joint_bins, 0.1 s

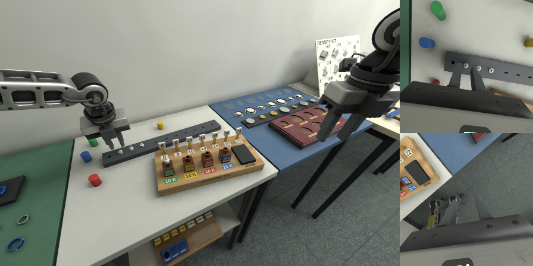R joints 127 66 -115 108 -74 94 39, 400 -322 1002, 0 0 -100, 0 -100 0, 40. L joints 109 43 -121 93 -90 68 73, 522 252 884, 20 9 -98, 41 -91 0, 21. Torso joints 356. Base. Camera 126 -3 1241, 78 -3 -63, -4 -100 0

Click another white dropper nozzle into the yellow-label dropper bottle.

128 128 128 128 128 128 128 93 128 128 128 128 128 128 128 48 128 128 128 128
